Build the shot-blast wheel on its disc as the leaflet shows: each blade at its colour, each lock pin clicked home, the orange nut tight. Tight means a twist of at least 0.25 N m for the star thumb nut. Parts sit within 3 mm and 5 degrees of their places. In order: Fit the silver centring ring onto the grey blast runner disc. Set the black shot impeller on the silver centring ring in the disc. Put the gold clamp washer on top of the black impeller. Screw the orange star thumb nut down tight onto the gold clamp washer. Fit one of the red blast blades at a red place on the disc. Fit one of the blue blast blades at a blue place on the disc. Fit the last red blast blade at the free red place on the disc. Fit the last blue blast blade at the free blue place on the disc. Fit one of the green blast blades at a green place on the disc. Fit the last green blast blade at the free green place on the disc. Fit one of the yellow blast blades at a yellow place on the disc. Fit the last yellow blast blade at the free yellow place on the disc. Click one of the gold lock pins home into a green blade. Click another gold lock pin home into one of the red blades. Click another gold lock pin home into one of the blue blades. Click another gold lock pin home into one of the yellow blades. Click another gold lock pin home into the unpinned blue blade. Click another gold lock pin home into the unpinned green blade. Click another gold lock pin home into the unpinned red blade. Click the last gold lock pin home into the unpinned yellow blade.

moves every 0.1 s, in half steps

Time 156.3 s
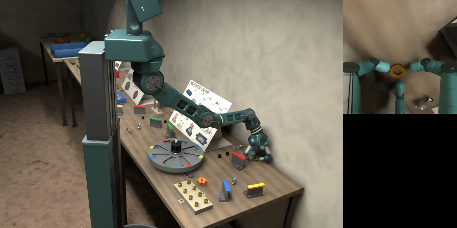C525 R615713582502600500416501554044t500470636i526515636m474515636e540644564

R500522500
R500510500
hold
hold
Rt500506500i496498501m504498500
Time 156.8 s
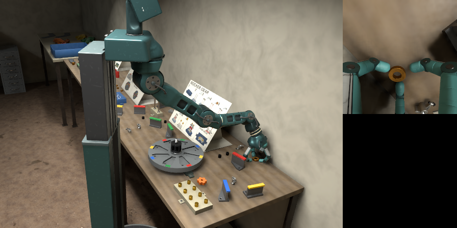C525 R615714582502600500416502554043t500470636i526515636m474515636e541644564

hold
Rt500505500m504498500
Rt500503500i496498500m504498500
Rt500498500i496498500m499500500
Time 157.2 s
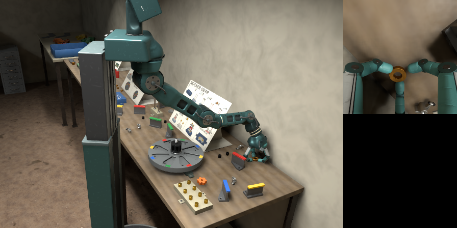C525 R615714582502600500416502553035t500475637i522513636m477513637e540644564

Rt500501499i497498499m504498498
Rt500507495i492495494m511493493
Rt500513492i486492490m518490488
R499492498501500502500t500513492i486492489m517490488
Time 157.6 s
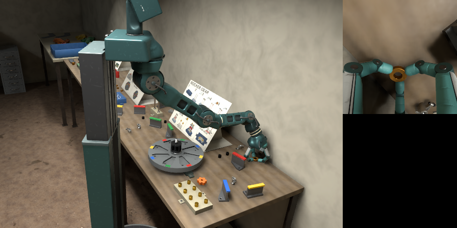C525 R615715582502600500416502553029t500475635i517510633m479512635e540644564

R497480497i487493491
R492462495i488493492
R481444490t500509494i492495495m512492492
R469432486500498500500t500508495i493496496m511493493
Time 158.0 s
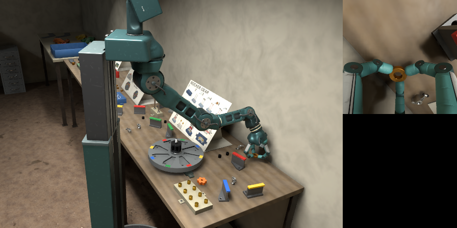C525 R613707580502600501416501553028t500476636i517510633m479512635e537648562

R456428485503498501500t500509494i492495495m512492492
R441430484503496501500t500510494i491494494m513491491
R426438485503494501500i491494494m514491491
R410450489503492501500m513491491
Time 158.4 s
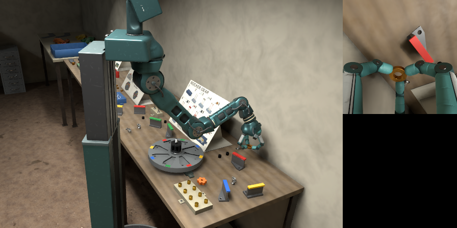C525 R601692577503600503414501551028t500476635i517510633m479512635e528658558

R396464490503490501500m513491491
R384476492501488502500i491494494m513491491
R378486494501486504500i492494494m513491491
R384496499503486503500i492494495m513491492
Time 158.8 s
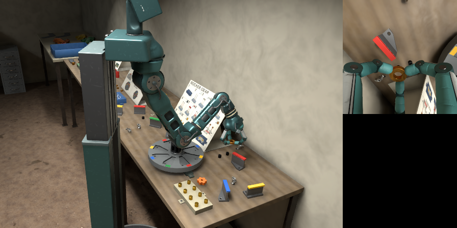C525 R576685575503600505410500543028t500476635i517510633m479512635e513668554

R393502500503486501500i492494495m513491492
R411504501500488500500i492494495m513491491
R432504502499492503500i492494495m512491491
R458502501499494503500i492494495m512491491
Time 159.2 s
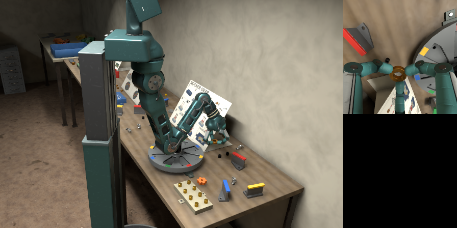C525 R557686574503600506406500535028t500476635i517510633m479512636e499673550

R483502500t500508495i495495496m510492493
Rt500506497i497497498m507493495
Ri497497498m507493495
Ri497497498m507493495
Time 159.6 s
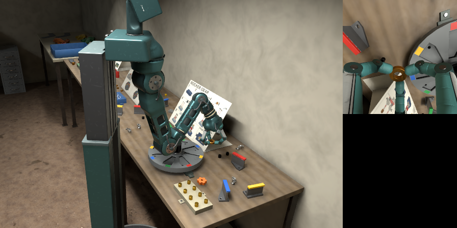C525 R555686574502600506406500534028t500476636i517510634m479512636e498674549

R500496500i497497498m507493495
R500488500i497496498m507493495e500488500
R501476502i498496498m507493495e500474500
R501464502i498496498m507493495e500464500
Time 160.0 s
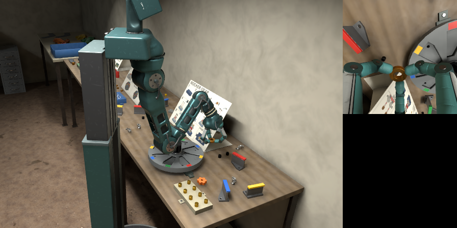C525 R555683574502600506406500534028t500476636i517510634m479512636e498671549

R500454500i498496498m507493495e503460501
R499448498i498496498m507493495e506456504
R500450500i498496498m507493495e505458502
R500456500i497496498m507493495e503458501
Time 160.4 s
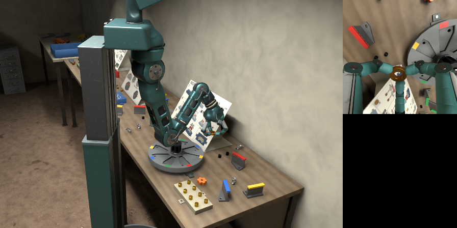C525 R555672574502600506406500534028t500476636i517510634m479512636e499661550

R500460500t500506496i497496498m507492495e499460498
R500460500i497496498m507492495e499460498
R500460500i497496498m507492494e499460498
R500460500i497496498m507492495e499460498
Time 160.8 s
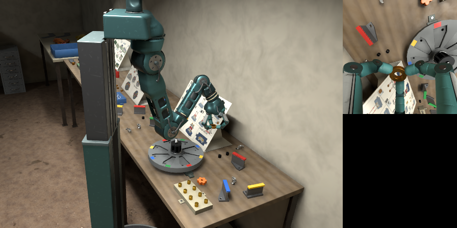C525 R555664574502600506406500534028t500475635i517510634m479512636e499652550

R500460500i497496498m507492495e497460499
R500458500i497495498m507492495e499460498
R497458499t500507496i497495497m508492494e499460498
R500462500i497495497m508492494e497460499
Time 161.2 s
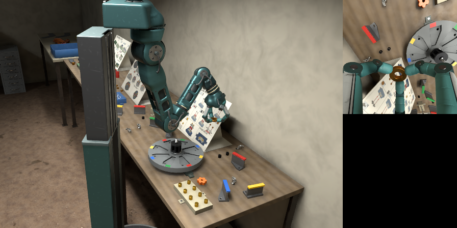C525 R555654574502600506406500534028t500475635i517510634m479512636e499643550

R500460500i497495497m508491494e499460498
R500462500i497495498m508491494e497460499
R500472500i497495498m508491494e492462495
R500486500i497495498m508491494e492478495
